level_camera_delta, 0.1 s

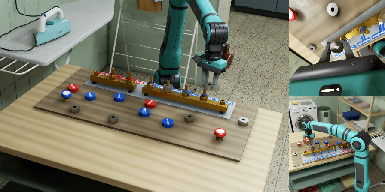R 313 862 1687, 0 100 -1, -74 1 68, 39. Base. Camera 1004, 3 48 88, 100 -6 0

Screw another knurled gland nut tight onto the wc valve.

R492499525501439501490 B500500500
